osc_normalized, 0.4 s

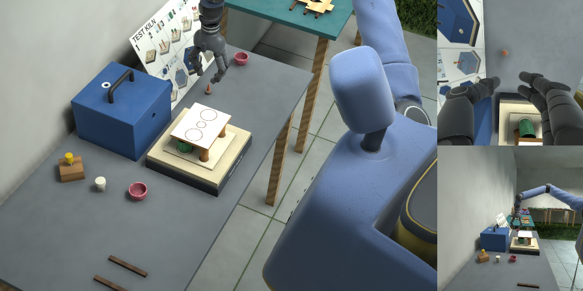R 759 -288 937, -1 2 -100, -97 -26 1, 35, tips 0 -31 177, 15 27 178, -15 27 178. Base. Camera -203 842 2164, 42 -54 -73, -75 -66 5

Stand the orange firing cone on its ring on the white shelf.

[0.159, -0.205, -0.269, -0.014, -0.003, 0.001, 0.75, 0.000, 0.065, -0.020, 0.000, -0.055, -0.017, 0.000, -0.051, -0.016, 0.000, 0.000, 0.000]
